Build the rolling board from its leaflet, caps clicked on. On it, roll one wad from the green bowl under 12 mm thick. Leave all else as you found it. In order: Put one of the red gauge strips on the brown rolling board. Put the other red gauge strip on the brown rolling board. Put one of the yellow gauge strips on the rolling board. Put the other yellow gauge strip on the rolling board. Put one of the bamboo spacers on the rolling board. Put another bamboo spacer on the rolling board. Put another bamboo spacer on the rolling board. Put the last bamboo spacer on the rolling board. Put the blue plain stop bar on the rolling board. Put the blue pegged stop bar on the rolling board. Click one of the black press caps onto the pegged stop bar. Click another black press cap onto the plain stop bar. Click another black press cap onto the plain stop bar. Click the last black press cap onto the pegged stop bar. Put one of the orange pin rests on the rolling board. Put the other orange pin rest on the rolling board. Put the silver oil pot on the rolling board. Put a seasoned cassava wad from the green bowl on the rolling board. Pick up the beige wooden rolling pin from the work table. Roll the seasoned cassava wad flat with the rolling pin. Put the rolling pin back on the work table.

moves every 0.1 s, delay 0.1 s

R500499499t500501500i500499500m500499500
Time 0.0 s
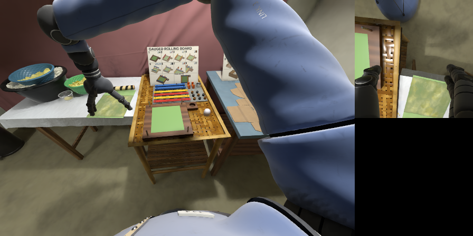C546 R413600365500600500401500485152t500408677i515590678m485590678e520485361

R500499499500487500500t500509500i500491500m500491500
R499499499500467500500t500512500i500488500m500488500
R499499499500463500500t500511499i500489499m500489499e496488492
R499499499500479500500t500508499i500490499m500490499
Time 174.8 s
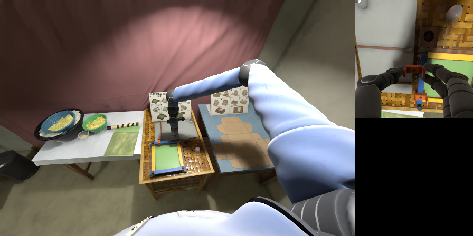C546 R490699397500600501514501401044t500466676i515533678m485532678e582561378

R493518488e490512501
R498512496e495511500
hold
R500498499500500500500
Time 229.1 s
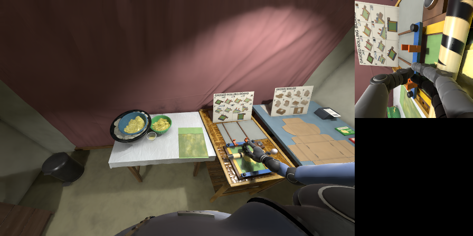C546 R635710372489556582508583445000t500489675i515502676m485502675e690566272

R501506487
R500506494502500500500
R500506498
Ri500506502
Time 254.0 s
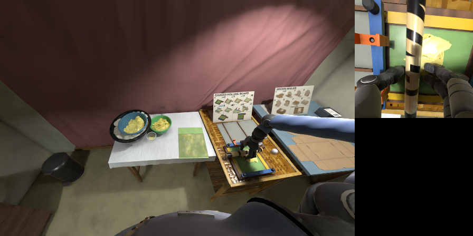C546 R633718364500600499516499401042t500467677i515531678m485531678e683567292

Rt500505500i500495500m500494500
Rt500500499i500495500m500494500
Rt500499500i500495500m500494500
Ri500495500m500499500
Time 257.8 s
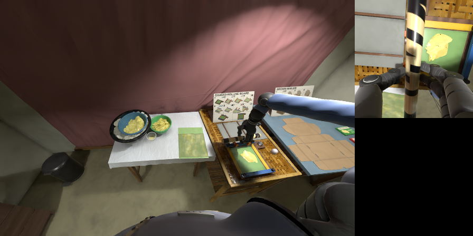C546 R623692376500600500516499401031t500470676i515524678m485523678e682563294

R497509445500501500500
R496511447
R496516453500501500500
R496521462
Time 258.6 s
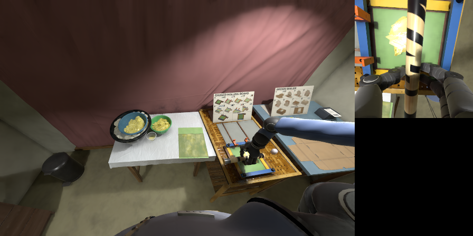C546 R621711347500600500514500401031t500470676i515524678m485523678e686565285

R499516498e497504507
R499513499t500512496i500491497m500490497e498506504
R500507498t500504499i500497499m500497499e499503502
R500501499t500499500i500501500m500501500
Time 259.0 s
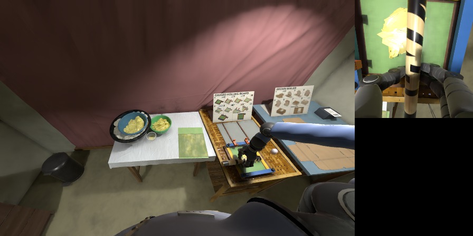C546 R621719346500600500514500401031t500470676i515524678m485523678e685567287

Rt500498500i500502500m500502500
Rt500497500i500503500m500503500
Rt500496500i500504500m500504500
Rt500495500i500507500m500508500
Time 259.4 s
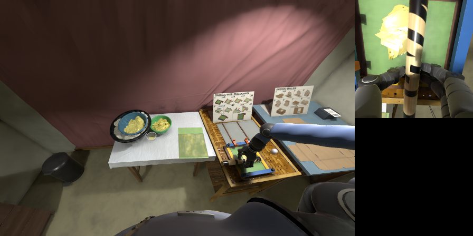C546 R621719347500600500514500401037t500467676i515527678m485526678e685567287

Rt500499500
hold
Ri500502500
R499497499
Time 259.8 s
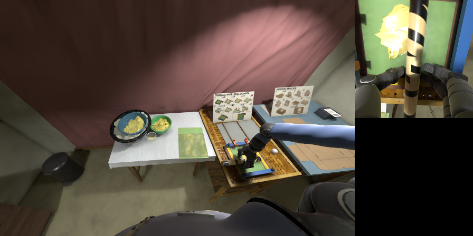C546 R621719346500600500514500401046t500465676i515533678m485533678e685567287

R499489499
R499481499
R502476499503500501500
R506477499507500501500t500503500i500496500m500496500
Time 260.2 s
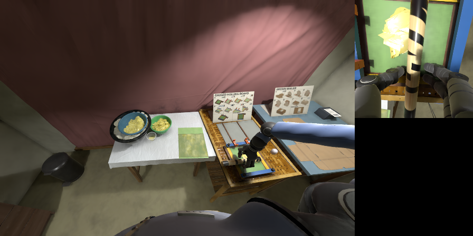C546 R621714346500600501514501401046t500465676i515533678m485533678e686564283

R509484500512500502500t500504500i500495500m500495500
R512492501516500503500t500504500m500495500
R514497501518500503500t500504500i500495500m500495500
R515498501519500503500t500504500i500496500m500495500
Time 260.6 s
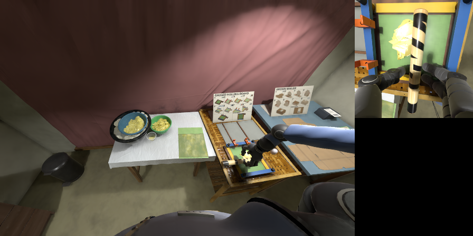C546 R626709348497598519514519403037t500469676i515529678m485529678e691557268

R515498501519500503500t500504500i500495500m500495500
R514497502519500503500t500504500i500496500m500495500
R514498501519500503500t500504500i500496500m500495500
R515498501520500503500t500504500i500496500m500495500
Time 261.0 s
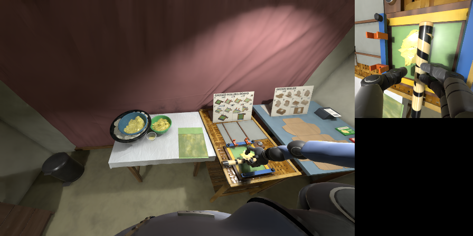C546 R631708350494590543513544411027t500474676i515523678m485523678e692551257

R515499501520500503500t500504500i500496500m500495500e502500491
R514499500518500503500t500504500i500496500m500495500
R509498500512500502500t500504500i500496500m500495500
Rt500504500i500496500m500495500
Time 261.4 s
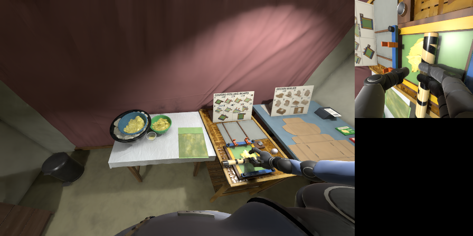C546 R637707351491576564510564424017t500479676i515519678m485517678e693550254

Rt500504500i500496500m500495500
R499499499t500504500i500495500m500495500
Rt500504500i500495500m500495500
Rt500504500i500495500m500495500
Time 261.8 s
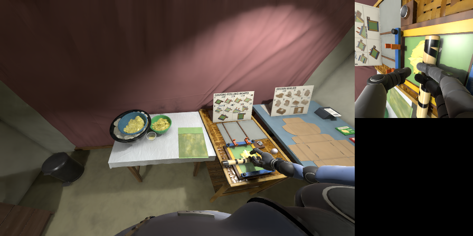C546 R638707351491575566510566426007t500484676i515514678m485511678e693550254

Rt500504501i500495500m500496500
R499499499t500504501i500495500
R499504499t500504500
R499510499t500503499i500498499m500497499
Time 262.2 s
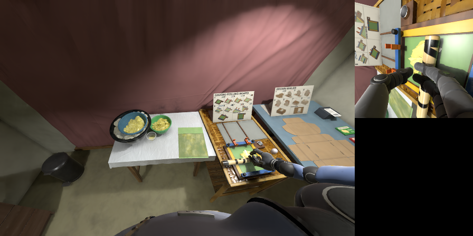C546 R638707351491575566510567426000t500488677i515508678m485507678e692551255

R499514499t500511495i500492496m500491496
R499513499501500499500t500519490i500485493m500485493
R498508503503500500500t500521489i500485493m500484492
R498505507505500500500t500515492i500492496m500492496
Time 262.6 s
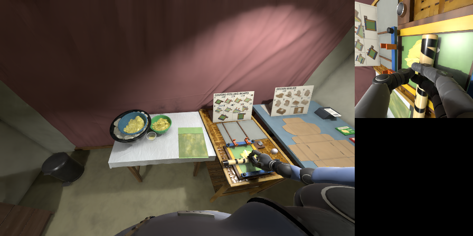C546 R638712352491574567510567427000t500492675i515501675m485500675e692554259

R497504510506500500500t500509495i500498499m500498498
R497505512507500501500t500503498i500503501m500503500
R498505513507500501500t500499500i500506503m500506502
R498505513507499501500i500507503
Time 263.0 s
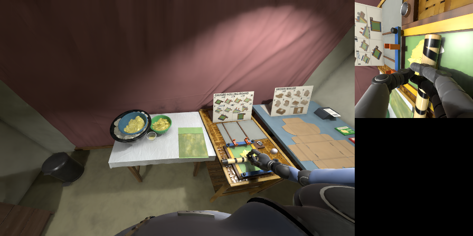C546 R638711356490569572509573432000t500490676i515500675m485499675e692557263

R498506512507500501500m500507503
R498506511507500501500
R498506511507500500500
R498506511507500500500t500502499m500508502
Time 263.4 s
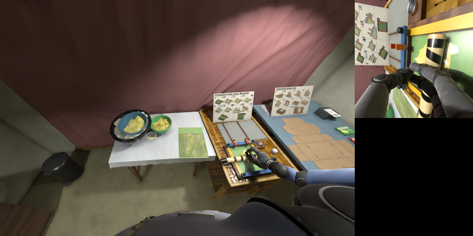C546 R637711361489563577508578438000t500488676i515499675m485499675e691561267

R498507510507500501500
R499506510506500501500t500501499
R498506510505500500500i500509503m500509503e494516518
R498507510505500500500
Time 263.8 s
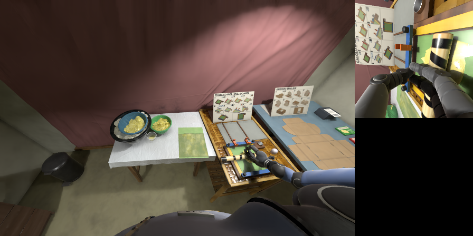C546 R636710366489557581507582443000t500488676i515499675m485499675e690564271

R499507511505499500500
R499507510505499500500
R499506510506500500500
R499507510506500501500m500509503
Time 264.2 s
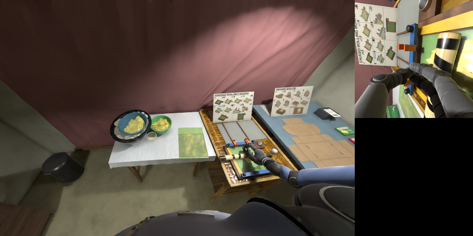C546 R636711371489554583507584446000t500488675i515499675m485499675e690567274

R499507510
R499507511505499500500t500501500
R499507511
R499507511i500508502m500509502
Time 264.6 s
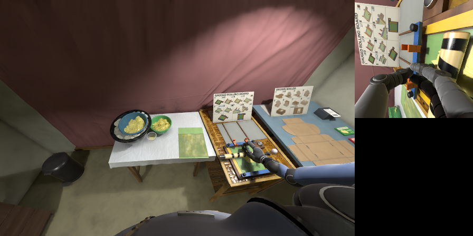C546 R635711375489553584507585448000t500488675i515500675m485499675e689569275

R499507512505500500500
R499508512m500508502
R499508512
R499508510506499500500
